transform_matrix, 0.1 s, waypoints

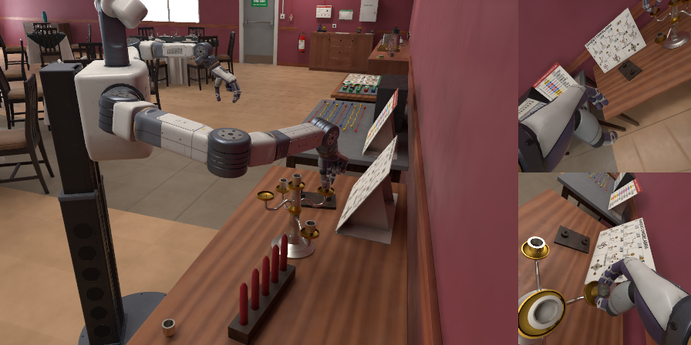R 674 -207 236, 0 -1 -100, 69 72 0, 22, tips 13 27 124, 24 64 125, 7 64 125, -11 43 56, -22 41 51. L 428 400 373, 0 0 -100, -91 42 0, 55, tips 15 -12 125, 24 -82 125, 6 -82 126, -10 -40 66, -21 -39 59. Base. Camera 222 -1291 769, 19 90 -40, 98 -20 2
right matrix: -0.724 0.690 0.001 0.674 0.690 0.724 -0.007 -0.207 -0.006 -0.005 -1.000 0.236; gripper: 0.022; thumb: 0.013 0.027 0.124; index: 0.024 0.064 0.125; middle: 0.007 0.064 0.125; ring: -0.011 0.043 0.056; little: -0.022 0.041 0.051
left matrix: -0.424 -0.905 0.001 0.428 -0.905 0.424 0.001 0.400 -0.001 -0.001 -1.000 0.373; gripper: 0.055; thumb: 0.015 -0.012 0.125; index: 0.024 -0.082 0.125; middle: 0.006 -0.082 0.126; ring: -0.010 -0.040 0.066; little: -0.021 -0.039 0.059
base: 0.000 0.000 0.000

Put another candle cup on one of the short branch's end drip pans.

right matrix: -0.568 0.823 -0.002 0.675 0.823 0.568 -0.001 -0.207 0.000 -0.002 -1.000 0.235; gripper: 0.009; thumb: 0.015 0.043 0.120; index: 0.023 0.057 0.123; middle: 0.006 0.057 0.123; ring: -0.010 0.042 0.057; little: -0.021 0.041 0.051
left matrix: -0.433 -0.902 0.000 0.430 -0.902 0.433 0.000 0.399 0.000 0.001 -1.000 0.373; little: -0.021 -0.039 0.058
